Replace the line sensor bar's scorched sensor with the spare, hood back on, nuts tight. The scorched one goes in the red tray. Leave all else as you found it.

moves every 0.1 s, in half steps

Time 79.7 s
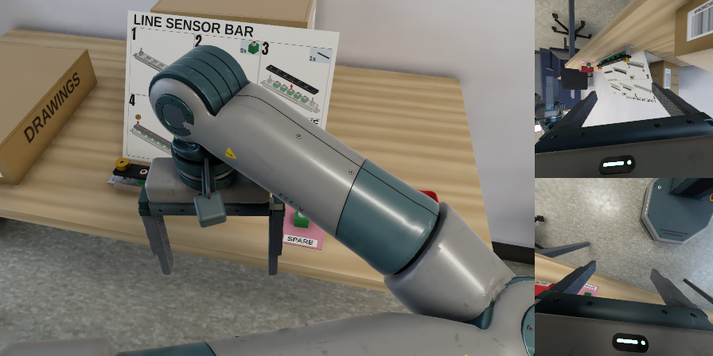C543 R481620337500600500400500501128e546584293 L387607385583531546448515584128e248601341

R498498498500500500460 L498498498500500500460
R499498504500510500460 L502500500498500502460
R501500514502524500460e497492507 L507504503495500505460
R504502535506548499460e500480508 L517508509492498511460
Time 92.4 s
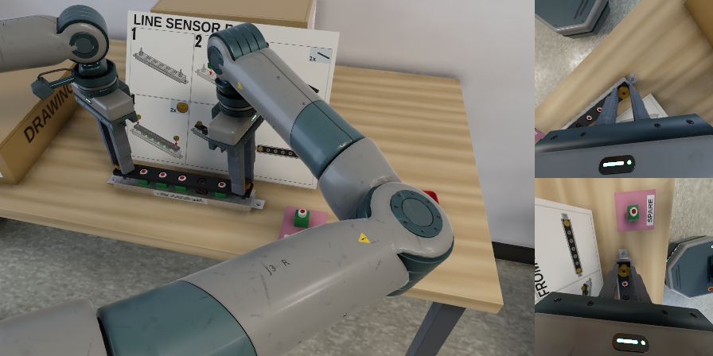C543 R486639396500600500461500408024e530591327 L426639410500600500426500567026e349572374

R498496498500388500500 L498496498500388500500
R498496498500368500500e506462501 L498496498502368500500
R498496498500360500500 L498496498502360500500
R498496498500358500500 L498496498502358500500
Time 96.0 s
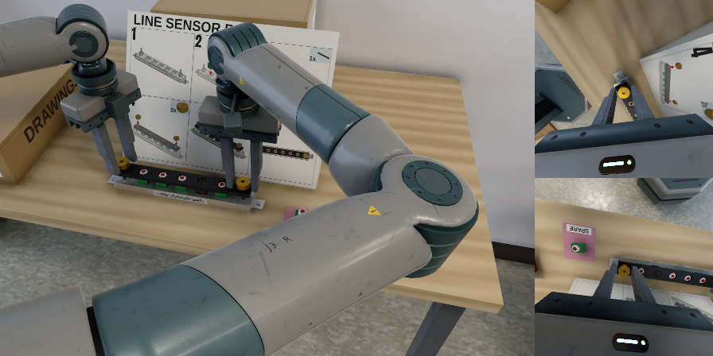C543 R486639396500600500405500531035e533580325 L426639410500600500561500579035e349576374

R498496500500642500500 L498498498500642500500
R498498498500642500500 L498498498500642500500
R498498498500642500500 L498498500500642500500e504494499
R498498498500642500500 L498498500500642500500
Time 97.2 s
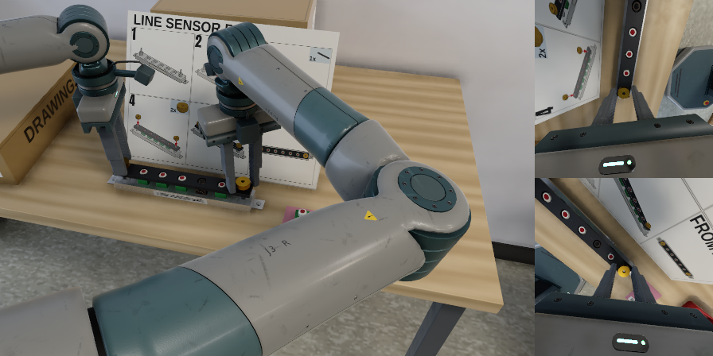C543 R486639396500600500595500530035e532583326 L426639410500600500495500400035e349573374

R498494498500642498500 L498494498500642500500
R499498496500642498500 L496498497500642500500
R498498498500642498500 L498500498500642500500
R498498500500642500500 L498498498500642500500e506496499
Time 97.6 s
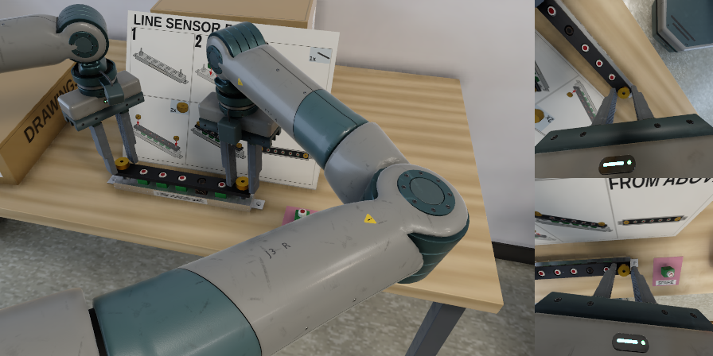C543 R486639396500600500586500448035e532584326 L426639410500600500422500437035e349572374

R498496500500642500500e497504504 L498498498500642500500
R498498498500642500500 L498496498500644500500
R498496498500644500500 L498496498500644500500
R498498498500644500500 L498498498500642500500
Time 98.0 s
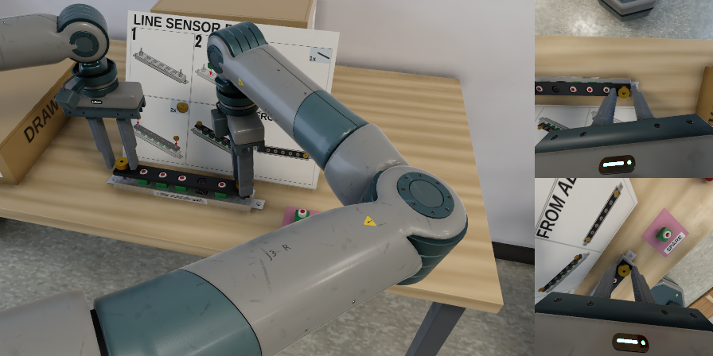C543 R486639396500600500518500402035e532585326 L426639410500600500401500517035e349571374

R498498498500640500500 L498500498500638500500
R498498498500604498500 L498498500500604500500
R498498498500558498500 L496498497500560498500
hold
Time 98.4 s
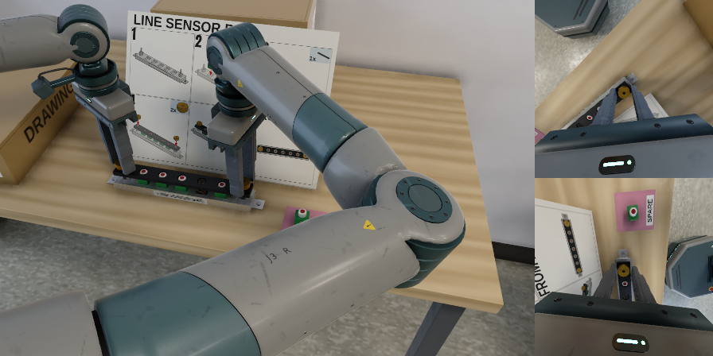C543 R486639396500600500457500410035e531586326 L426639410500600500429500571035e349572374

R498496500500506500500
hold
hold
R498498498500480500465 L500498498500480500465e509496498
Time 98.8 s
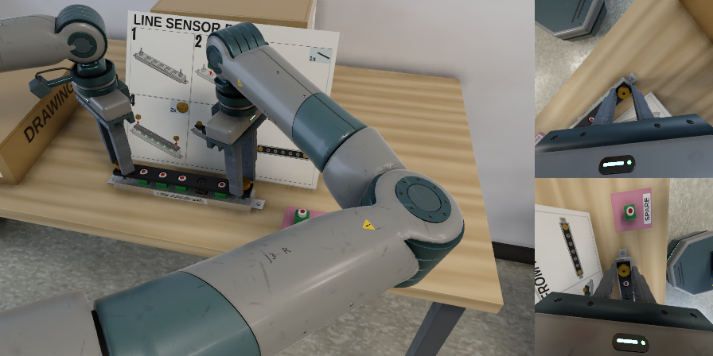C543 R486639396500600500452500412035e531586326 L426639410500600500434500575035e348572374

R498498498500456500500e499490504 L498498498500456500500
R498498498500418500500e504476501 L498496498500418500500
R498498498500388500500 L498496498500388500500
R498498498500368500500 L498496498500368500500
